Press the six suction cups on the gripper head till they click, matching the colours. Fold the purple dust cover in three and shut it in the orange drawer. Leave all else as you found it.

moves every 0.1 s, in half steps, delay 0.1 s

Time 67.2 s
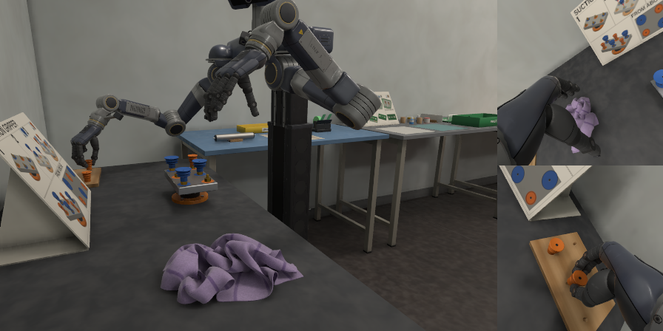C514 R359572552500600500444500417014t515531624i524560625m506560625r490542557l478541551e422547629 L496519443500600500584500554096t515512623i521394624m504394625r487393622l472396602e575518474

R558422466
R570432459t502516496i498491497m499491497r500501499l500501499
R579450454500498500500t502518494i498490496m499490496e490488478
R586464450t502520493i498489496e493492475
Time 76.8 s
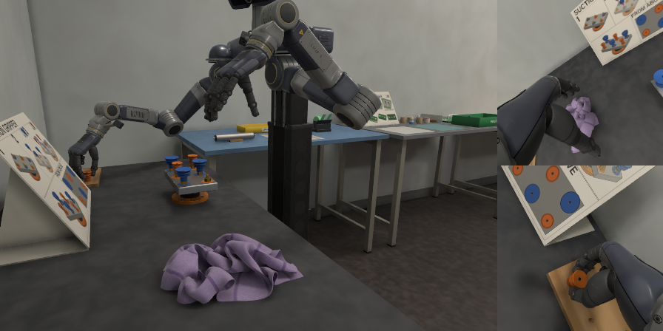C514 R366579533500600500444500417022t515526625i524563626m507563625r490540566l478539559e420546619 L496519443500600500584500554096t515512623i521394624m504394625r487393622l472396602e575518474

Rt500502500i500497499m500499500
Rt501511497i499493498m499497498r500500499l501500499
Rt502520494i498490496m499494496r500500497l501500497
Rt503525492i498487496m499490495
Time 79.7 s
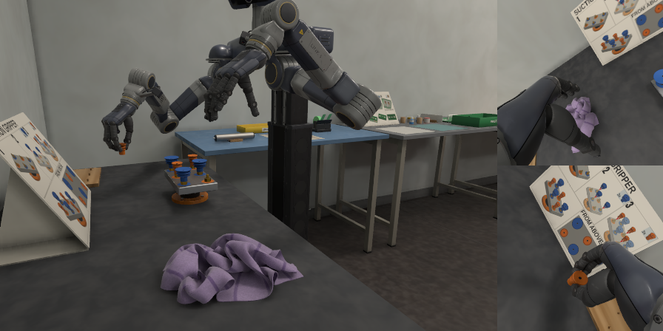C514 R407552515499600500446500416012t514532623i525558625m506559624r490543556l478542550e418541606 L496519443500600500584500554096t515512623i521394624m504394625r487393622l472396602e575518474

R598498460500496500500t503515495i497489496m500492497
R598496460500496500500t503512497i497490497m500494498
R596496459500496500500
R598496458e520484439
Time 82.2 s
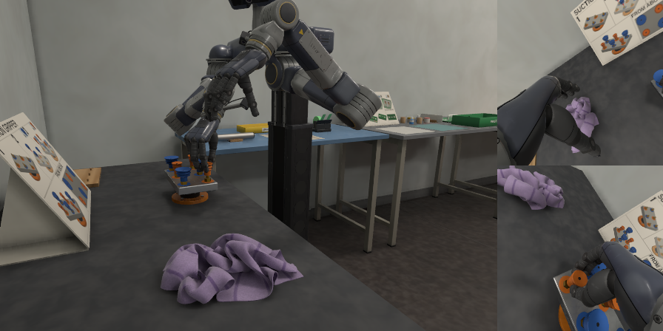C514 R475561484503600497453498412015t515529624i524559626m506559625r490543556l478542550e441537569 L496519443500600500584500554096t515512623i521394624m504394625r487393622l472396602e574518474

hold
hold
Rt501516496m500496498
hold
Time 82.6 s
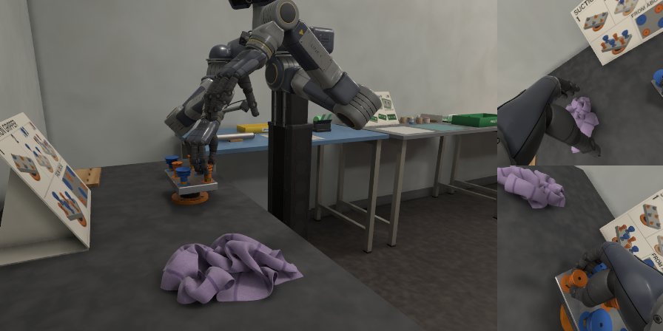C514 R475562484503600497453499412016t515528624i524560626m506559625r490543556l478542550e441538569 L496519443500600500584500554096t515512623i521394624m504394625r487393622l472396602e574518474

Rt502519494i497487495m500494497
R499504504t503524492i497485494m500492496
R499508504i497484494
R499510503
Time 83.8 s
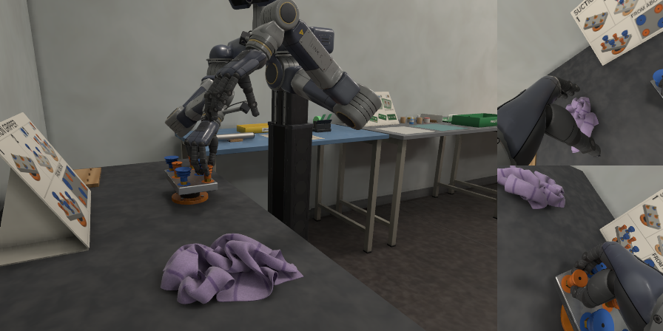C514 R475563484503600495453497412015t513529624i525559625m506559624r490543556l478542550e442539570 L497519443500600500584500554096t515512623i521394624m504394625r487393622l472396602e574518474

Rt505526491i496485494m500491496
R499512504t502509498i498495498m500497499
R499506504t500499500i500501500m500501500
R501500502t500498500i500502500m500502500
R501496502t500497500i500503500m500503500
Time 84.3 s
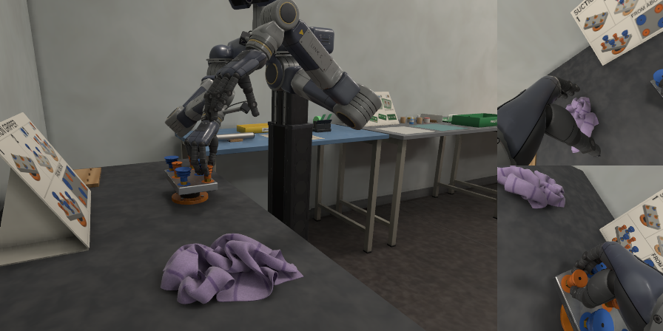C514 R475563484503600496453498412017t513527624i525560625m506559624r490543556l478542550e442539570 L497519443500600500584500554096t515512623i521394624m504394625r487393622l472396602e574518474

R501494504t500497500i500504500m500504500
R501490504t501490500i500514500m500514501r500498504l500499503
R501474504t502489500i499514500m500514501r500499503
R496454506t502494500i499510500r500498507l501498506e491474488 Lt500496501i500504501m500504500r500504500l500503502
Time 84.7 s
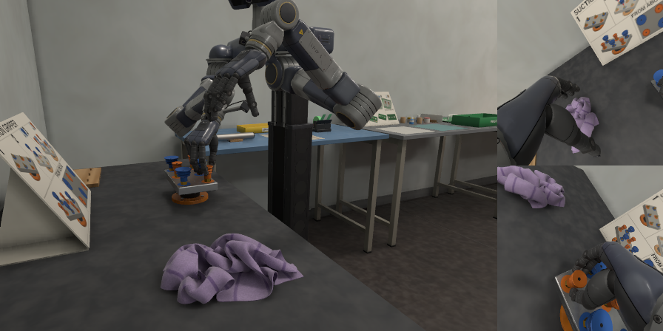C514 R475562484503600497453498412028t513523624i525566626m506565625r490542556l478541551e442538569 L496519443500600500584500554096t515512623i521394624m504394625r487393622l472396602e574518474

R476440522500504500500t501499500r500499504l500499503 Lt500489501i500512501m500512500r500512500l500509505
R451440541500506500500 Li500512501m500512500r500512500
R432456559499508503500r500500502l500500502 Lt500487500i500512500m500512500r500512500l501509504
R419476570499510503500t500506500i500495500m500496500r500500504l501499504 Lt500488500i500511500m500512500r500512500l501510503
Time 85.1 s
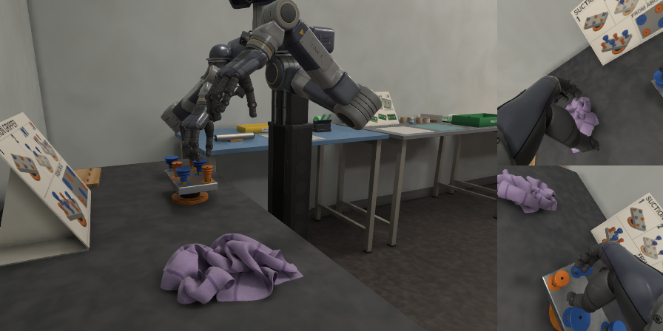C514 R470551488502600496451498413044t515517624i524576626m506576625r490540562l478540556e438534570 L497519443500600501584500554083t515503624i521405626m504404625r488403622l472403606e575518474

R415490571499510503500i500494500m500495500e454518561 Lt500495500i500499500m500503500r500506500l500507502
R415494571501510502500m500495500e456516565 Lt500487500i500506500m500504500r500507500l500507501
R415500571501510504500m500498500e463520569 Lt500496500i500503500m500503500r500503500
R415502571499510504500t501512498i499494499m500494499r500500498l500501498 Lt500496500i500503500m500505500r500504500
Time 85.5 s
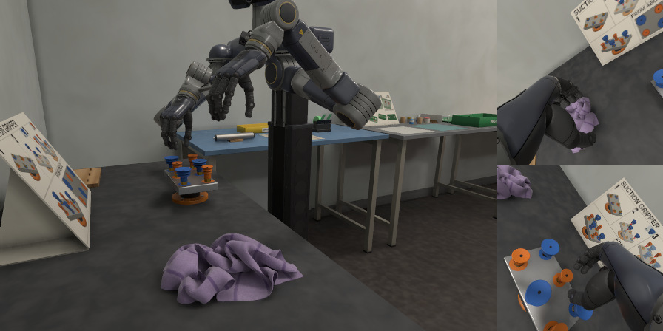C514 R451547503500600495445496417034t515522624i524571626m506572625r490540566l479539560e428538583 L496519443500600500584500554066t515492624i521411626m504412625r488413622l472413609e575518474

R415504571499510503500t500502500i499498500m500498500r499500500l500501500 Lt500498500i500501500m500501500
R415506571501510502500t500499500i500501500m501500500 Lt501482497i500509499m500504499
R415506571501510504500m500502500r500500501l500500501e488520577 Lt500501500i500502500m500502500
R417506571499510504500m500502500e492516577 Li500501500
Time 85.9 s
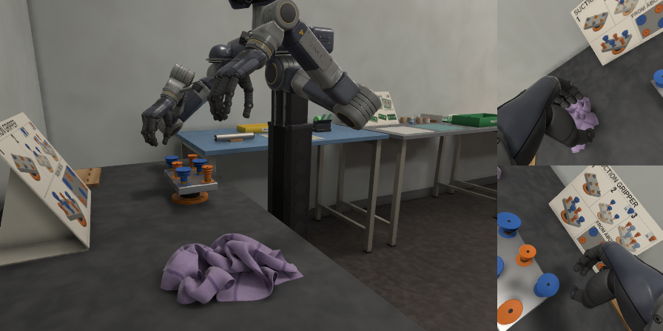C514 R432548518498600494439494421027t515526624i523568625m506569625r490540566l479539559e423545600 L496519443500600500584500554053t515484624i521417626m504416625r488417622l473415609e575518474

R417506571499510503500 Li500497500
R415506571501510502500
R415504571499510503500 Lt500501500
R418506568499510503500e510512562
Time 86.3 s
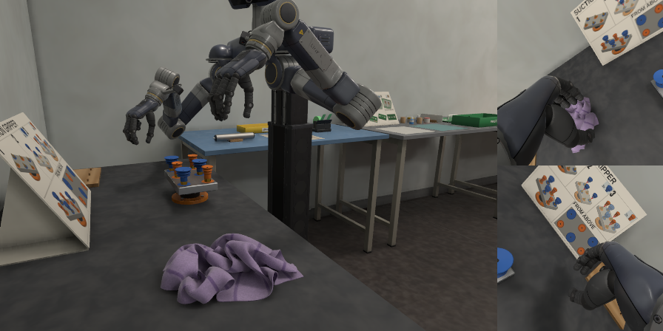C514 R413550533495600494433493426032t515523624i524570625m506570625r490540566l478539560e423549617 L496519443500600500584500554056t515488624i521418625m504418625r488417622l473415609e575518474

R428504560499510503500
R440504552501508504500
R457502539501506502500
R470502528
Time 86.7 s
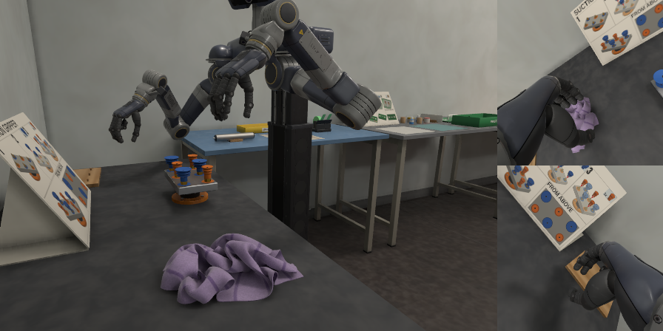C514 R397551546493600494428491431032t515523624i524570625m506570625r490540566l478539560e425551628 L496519443500600500584500554056t515489624i521418625m504418625r488417622l473415609e575518474

R484500514501502502500
hold
hold
hold
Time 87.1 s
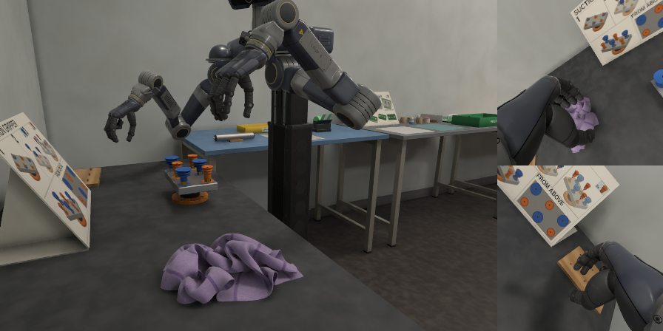C514 R393551549492600495427491432032t515523624i524570625m506570625r490540566l478539560e426552630 L496519443500600500584500554056t515489624i521418625m504418625r488417622l473415609e575518474

hold
hold
L502496506
hold
hold
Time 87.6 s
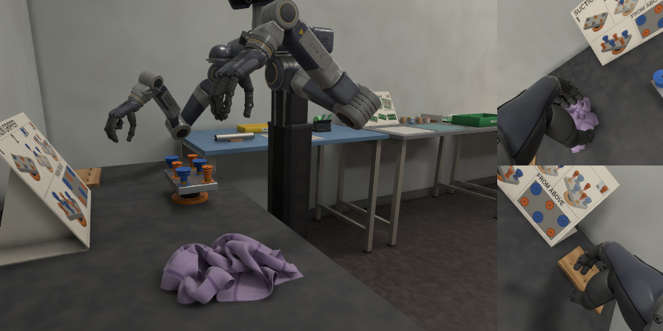C514 R393551549492600495427491432032t515523624i524570625m506570625r490540566l478539560e426552630 L497519443500600500584500554056t515489624i521418625m504418625r488417622l473415609e575518474

hold
Rt500499500i500502500
Rt500492502i500511502m500506501r500500503l501499501
Rt500479502i499521502m499517502r499501525l502497513
Rt500473500i497530499m498528501r496526550l499509538
Rt500473497m498524500r496552552l493540547
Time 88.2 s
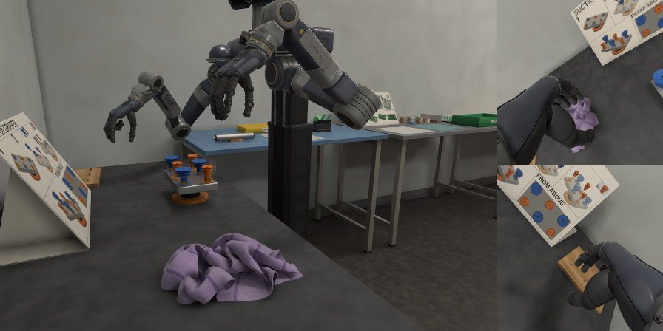C514 R393551549492600495427491432058t515510626i524586628m506581627r490539581l480536567e426552630 L497519443500600500584500554056t515489624i521418625m504418625r488417622l473415609e575518474

Rt500482497i498514497m499520498r498559531l491566528
Rr500544507l494556506
Ri500503499r501517498l498528495
Rr501509498l501507497
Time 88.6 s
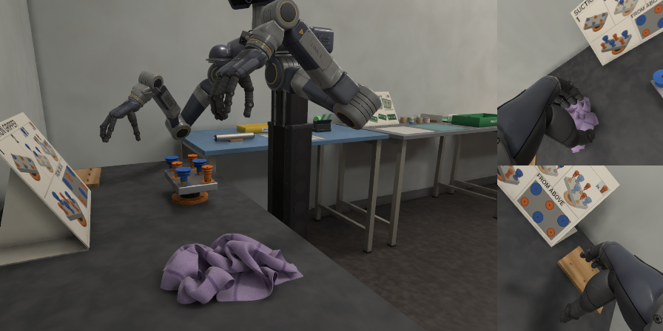C514 R393551549492600495427491432096t515488623i521604625m504605625r487601623l471600605e426552630 L497519443500600500584500554056t515489624i521418625m504418625r488417622l473415609e575518474

Rl501503498
B498503500
B495509499
Rr500501500 L503500503 B492515498
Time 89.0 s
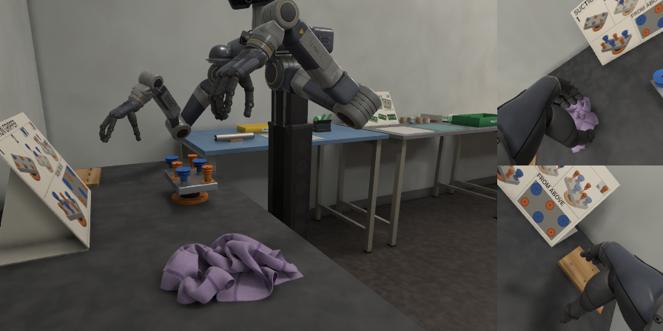C514 R393551549492600495427491432096t515487623i521606624m504606625r488606622l472604602e427552630 L497519443500600500584499554056t515489624i521418625m504418625r488417622l473415609e575518474

B490520497
B487525496
B484530496
B482534495
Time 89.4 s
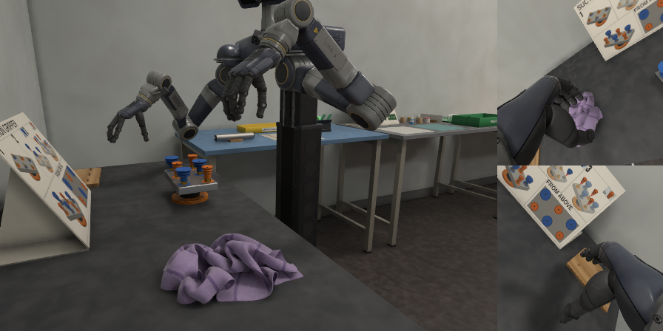C514 R403551545492600495426491433096t515487623i521606624m504606625r488607622l472604602e435552626 L505519438500600500585500553056t515489624i521418625m504418625r488417622l473415609e582518469

B480539495
B477543494
B475547494
B473550493
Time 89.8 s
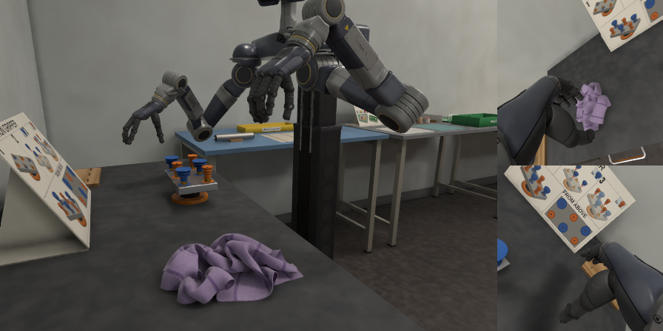C514 R419551537492600495425491434096t515487623i521606624m504606625r488607622l472604602e452552618 L520519429500600500585500552056t515489624i521418625m504418625r488417622l473415609e597518458

B471554492
B470557492
B469559492
B468561492
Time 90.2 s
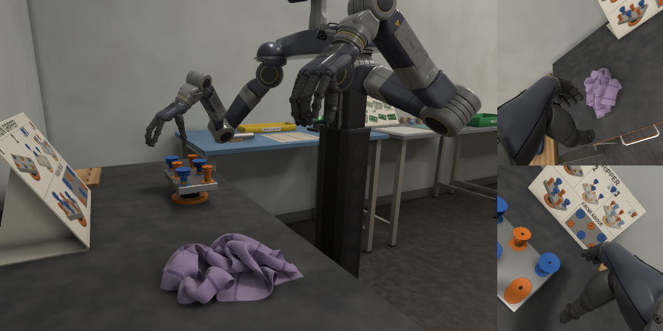C514 R442551526492600495424491436096t515487623i521606624m504606625r488607622l472604602e476552607 L540519415500600500587500550056t515489624i521418625m504418625r488417622l473415609e617518444

B467563491
B467564491
B466564491
B466564491
